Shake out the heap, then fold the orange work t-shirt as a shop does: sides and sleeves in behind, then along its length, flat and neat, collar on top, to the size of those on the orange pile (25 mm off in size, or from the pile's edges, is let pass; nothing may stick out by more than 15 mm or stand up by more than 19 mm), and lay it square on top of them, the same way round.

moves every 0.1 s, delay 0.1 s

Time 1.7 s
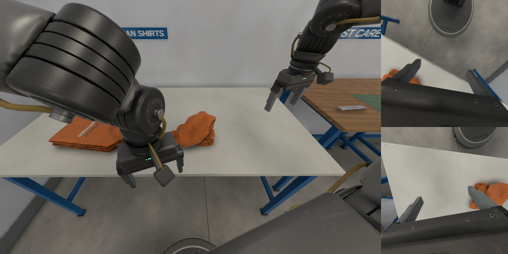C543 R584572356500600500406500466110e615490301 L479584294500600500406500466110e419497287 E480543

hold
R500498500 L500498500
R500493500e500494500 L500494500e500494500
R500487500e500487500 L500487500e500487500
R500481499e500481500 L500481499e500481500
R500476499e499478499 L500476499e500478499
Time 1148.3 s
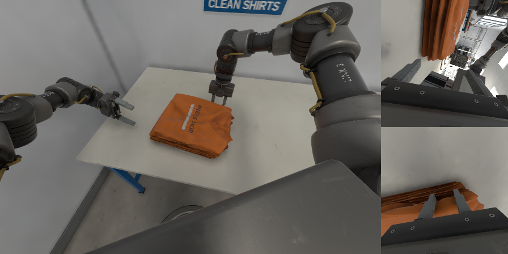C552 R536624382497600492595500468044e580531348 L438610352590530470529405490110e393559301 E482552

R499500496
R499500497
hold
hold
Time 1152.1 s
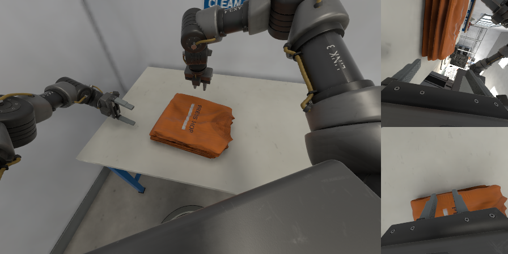C552 R512602392513592538595500468038e555516345 L438610352590530470529405490110e393559301 E482552

hold
R500499500
hold
R497500500499500500500
R494502500497500501500
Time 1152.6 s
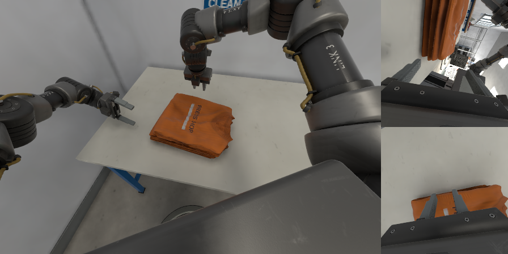C552 R511602392512592538595500468038e555516345 L438610352590530470529405490110e393559301 E482552

R490503500495500501500
R487503499493500502500
R484503499491500503500
R482504499490500504500
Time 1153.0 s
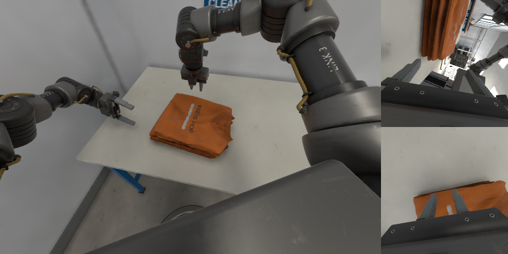C552 R506603392510595529595500468038e551518346 L438610352590530470529405490110e393559301 E482552

R481505499490500504500
R481505500490499503500
R481504500489499503500
R481504499489500503500
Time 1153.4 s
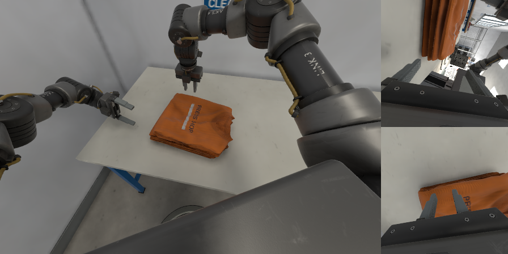C552 R498605392505599514595499469038e542522346 L438610352590530470529405490110e393559301 E482552

R483504499491501503500
R485504499492500503500
R488502500494500503500
R492501500496500502500
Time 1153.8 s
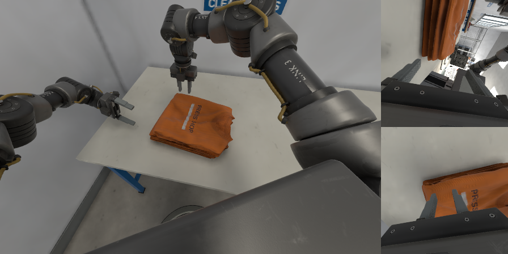C552 R492606392501600502595500468038e533526345 L438610352590530470529405490110e393559301 E482552

R496500500
hold
R500500500
hold
hold
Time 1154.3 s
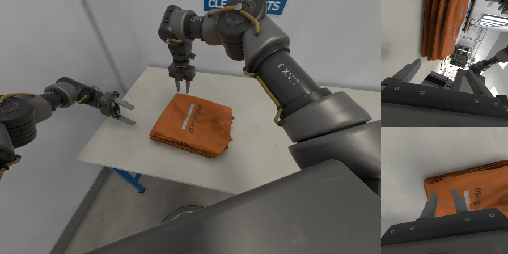C552 R491607392500600500595500468038e531527344 L438610352590530470529405490110e393559301 E482552

R499507501
R499515501
R499521501
R499523501
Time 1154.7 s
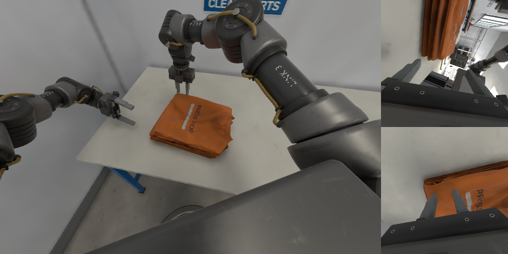C552 R491612392500600500595500468038e530530345 L438610352590530470529405490110e393559301 E482552

R500521500
R500518499
R500512500
R500509500
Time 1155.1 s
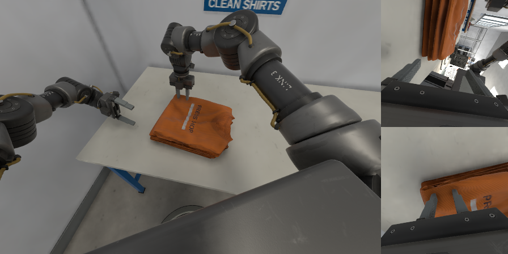C552 R491619392500600500595500468038e530535346 L438610352590530470529405490110e393559301 E482552

R500505500
hold
hold
R500498500
R500490500
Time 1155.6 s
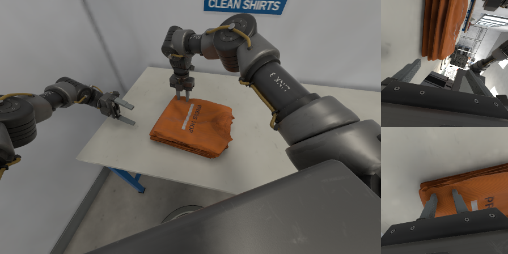C552 R491620392500600500595500468038e530536346 L438610352590530470529405490110e393559301 E482552

R501482500
R506477498
R513476495
R524482491e535478504
